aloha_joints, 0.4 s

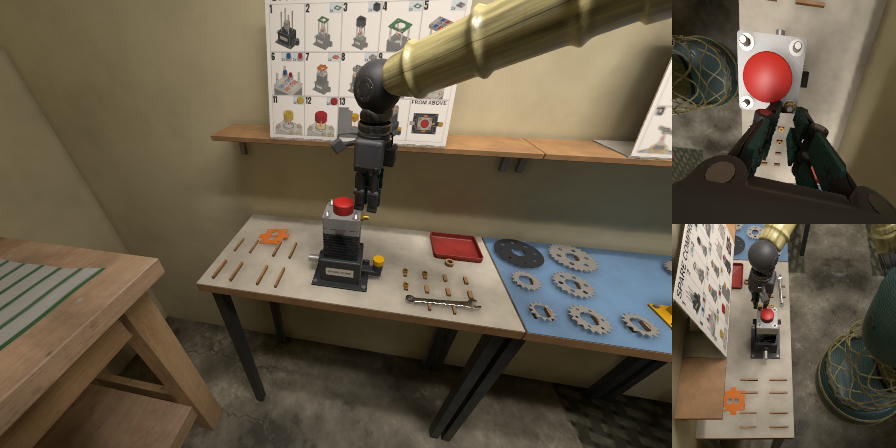R joints 151 22 42 107 -38 -67 159, 649 -60 220, 1 1 -100, 94 -34 0, 19. Torso joints 443. Camera 138 2 509, 82 2 -57, 2 -100 0
[2.628, 0.384, 0.736, 1.869, -0.664, -1.174, 2.778, 0.17, 0.443]

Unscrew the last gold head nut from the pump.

[2.579, 0.424, 0.795, 1.857, -0.723, -1.216, 2.535, 0.00, 0.444]
